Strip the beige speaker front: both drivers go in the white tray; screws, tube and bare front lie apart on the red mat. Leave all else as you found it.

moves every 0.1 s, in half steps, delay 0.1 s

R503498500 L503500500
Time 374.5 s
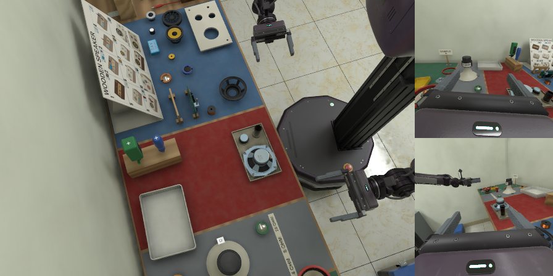C568 R553741428513507401401509488110e590680536 L575734301402507481482505598110e690702369

R498500506504502501500 L495502517501504496500
R490502515511506502500 L486504543502510489500
R480502525517512505500 L476508572503518484500
R477502535521514503500 L469510593503522479500
R474502538524516503500 L468512603503524476500e508490488
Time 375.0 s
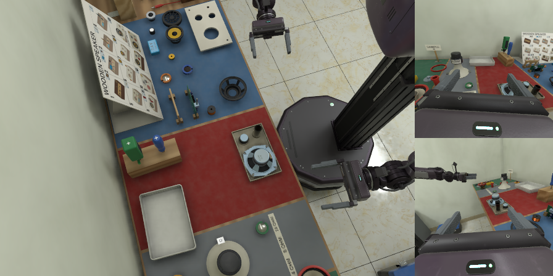C568 R549742432506517402400508495110e592677538 L570736313402517491492505600110e691700368

R471504539527516503500 L467512604501526474500e502498483
R471504539527516503500 L467512604500526473500e498504475
R471504539526516501500 L467512604500526473500e492510466
R471504539527518500500 L468512603498526475500e482518463
R471502539527518500500 L469512601497526476500e474526461
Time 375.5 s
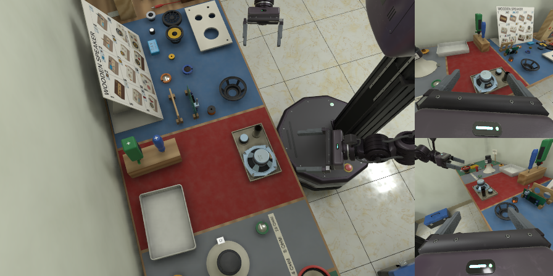C568 R541743443491541409401506512110e597668544 L560740342410541514517503598110e692699363

R473502540527516500500 L471512602496526475500e461534457
R473502540527516500500 L471510602496526475500e448542454
R474502538525516498500 L471510600496526475500e431548455
R474502538525516496500 L471512600493526475500e414554458
R478502534522514496500 L475510585492522479500e412548467
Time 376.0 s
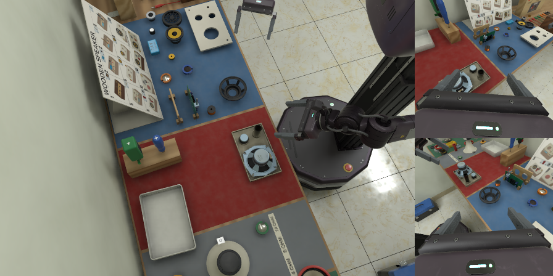C568 R534744454479561423404502528110e601662546 L553743369426560531539501592110e680710352

R485502526517510499500 L483506565493518483500e422538479
R492498515511506499500 L492504539496512489500
L498500514
hold
hold
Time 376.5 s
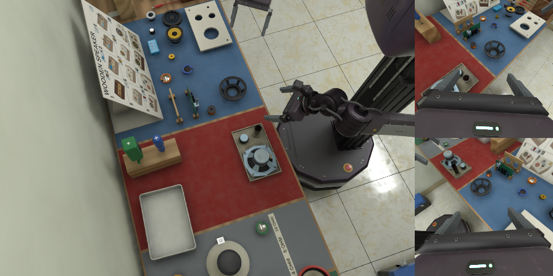C568 R530745460475571434407500536110e601661547 L548744384440571537552500586110e663718347

hold
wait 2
L503498497
R503498497
hold
hold
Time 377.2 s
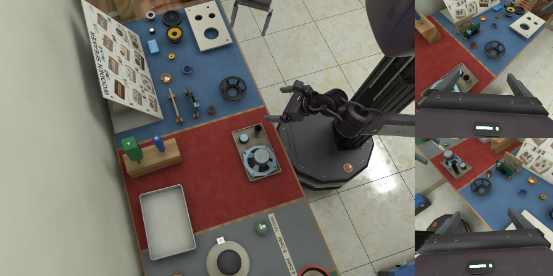C568 R530745460475571434407500536110e601661547 L548744384439571537552500586110e663718347

hold
B503502501
B510507505
B519514510
B528522515
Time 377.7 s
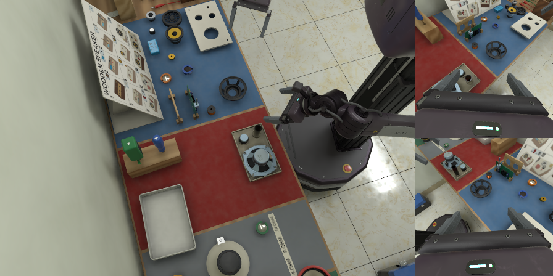C568 R527744457475571434406500535110e599661545 L546744381439571536551500586110e662718346

B536528519
B542532522
L500502497500500500500 B546536524
B549538526
L506498500 B550539527
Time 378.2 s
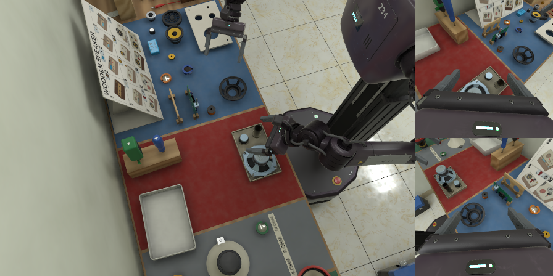C568 R503745427481571432404500527110e570661523 L529745353436571531543500590110e649718329

B549538526
B547536524
B542533522
B536528519
B529522516
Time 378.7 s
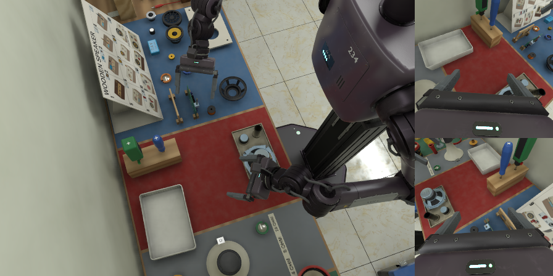C568 R480745390488571431402500518110e537661492 L512745319434571525535500594110e634718307

B520515511
B511508506
hold
hold
hold
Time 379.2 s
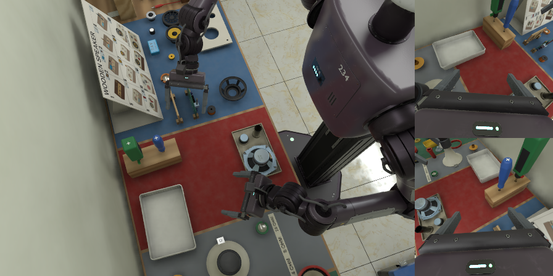C568 R474744379489571430401500515110e525661480 L508744309433571523532500595110e629717298

hold
hold
hold
hold
hold
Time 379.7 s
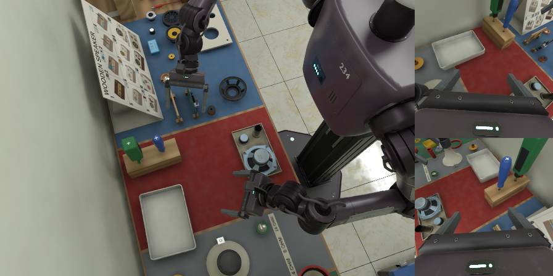C568 R474745380490571430401500515110e525661480 L508745309433571523532500595110e629718298

hold
hold
R520502497500496500500 L509502506500508500500
R545506497502492499485 L519504516499518498500
R572512497503490500500 L533506528499526498500
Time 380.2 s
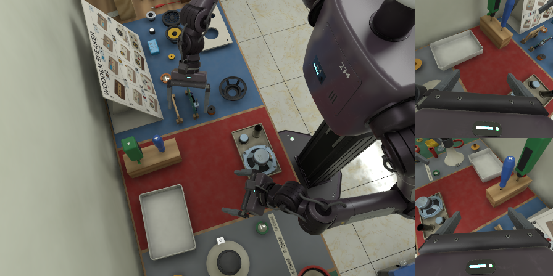C568 R477745380491571430401500513110e525661481 L509745311434571526536500593110e629718298

R591514496503486500474 L545510541499532498488
R601516496503484500500 L555514552500534497500e515490487
R602518495503484500483 L560516555500534497500e519488496
R602520495503484500500 L562516558499534498500e522486493
R602522495504482499489 L561518560499534498500e521486492
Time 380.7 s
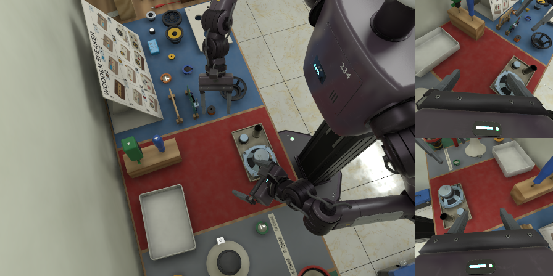C568 R502750379500573432400500499073e531660484 L523748324446572543563500578109e633714293

R604524493504482499500 L560522558499532498500e517488493
R600528491503484500488 L557524555499532498486e511492495
R596536489503486500500 L549530551499532498500e501498494
R588540488503486500500 L539534546499530498500e491498477
R563538488502490499500 L522536533499524498500e482500466
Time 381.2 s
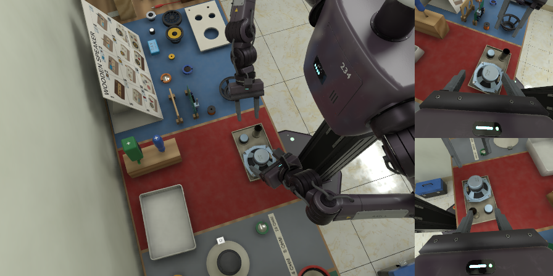C568 R527757376510575435401500485050e531663484 L537755338461574555582500557084e637712292

R538534487500494500500 L509536519499514498500e482504479
R519526489 L503526510500506500500
R511518495 L500516507
R503508498
L504502502500500500500
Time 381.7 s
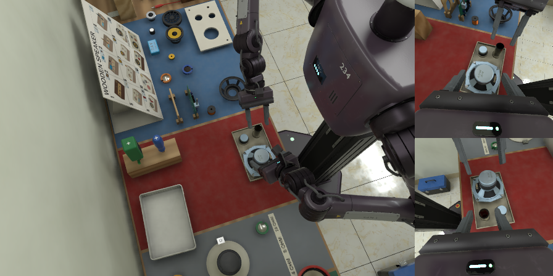C568 R537766374513575436402500480050e528670480 L539763344469574559588500547084e634712288

R502500499 L503500500
hold
R502500499 L500500500
R502510496 L496516505e490502490
R502522493 L493530510e485502479
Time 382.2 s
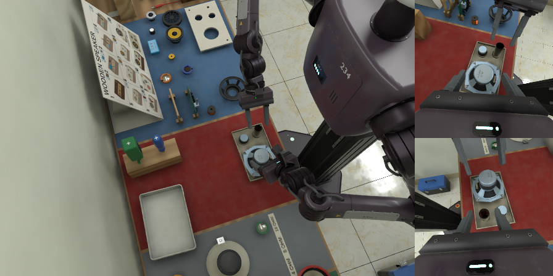C568 R537767373513575435402500480050e528670480 L539764344469574559588500547084e634712288

R501526492502500499500 L493532510e482498469
R503520490 L496528508e480494463
R502516493 L498522504e482494469
R505512496 L501514504e486498478
L502506503e492500489
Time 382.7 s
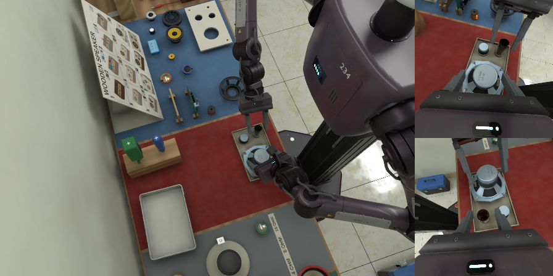C568 R537773371514576436402501480050e525675477 L537772347469575559589500546084e630712280

R502500499 Le496500495
hold
R502500499500498500462 L500498500500502500460
L500500500500502500460
L503500500500500500460e496496491
